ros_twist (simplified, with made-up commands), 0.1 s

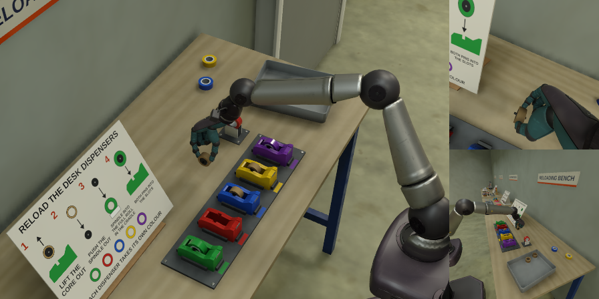R 689 73 83, -17 31 -94, 98 0 -18, 17, tips 15 25 124, 15 70 125, 7 45 63, -10 42 56, -22 41 51. Base. Camera -3 1179 1440, 35 -61 -72, -87 -50 0

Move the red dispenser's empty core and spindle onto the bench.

twist: {linear: {x: 0.031, y: -0.039, z: -0.099}, angular: {x: 0.02, y: 0.07, z: 0.00}}
gripper: {position: 0.002}
thumb: {thumb_x: 0.000, thumb_y: 0.000, thumb_z: 0.000}
index: {index_x: 0.000, index_y: 0.000, index_z: 0.000}
middle: {middle_x: 0.000, middle_y: 0.000, middle_z: 0.000}
ring: {ring_x: 0.000, ring_y: 0.000, ring_z: 0.000}
little: {little_x: 0.000, little_y: 0.000, little_z: 0.000}
cmd_vel: {linear: {x: 0.000, y: 0.000}, angular: {z: 0.00}}
